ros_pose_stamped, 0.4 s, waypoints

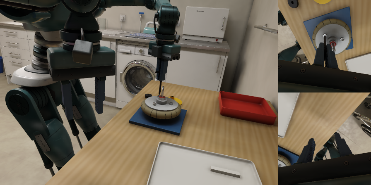R 307 -410 183, 0 0 -100, -77 -64 1, 49. L 436 -46 154, -1 -1 -100, 77 -64 0, 5. Base. Camera 463 -737 371, -14 91 -38, 98 17 6
right_pose: {position: {x: 0.3069, y: -0.4102, z: 0.1825}, orientation: {x: 0.904, y: -0.427, z: -0.001, w: 0.002}}
right_gripper: {position: 0.0487}
left_pose: {position: {x: 0.4364, y: -0.0457, z: 0.1543}, orientation: {x: 0.906, y: 0.422, z: -0.004, w: 0.003}}
left_gripper: {position: 0.0053}
base: {forward: 0.0000, left: 0.0000, turn_left: 0.000}

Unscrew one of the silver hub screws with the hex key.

right_pose: {position: {x: 0.3069, y: -0.4103, z: 0.1824}, orientation: {x: 0.904, y: -0.427, z: -0.001, w: 0.002}}
left_pose: {position: {x: 0.4351, y: -0.0423, z: 0.1545}, orientation: {x: 0.999, y: -0.033, z: -0.002, w: 0.006}}
left_gripper: {position: 0.0000}
base: {forward: 0.0001, left: 0.0000, turn_left: 0.000}
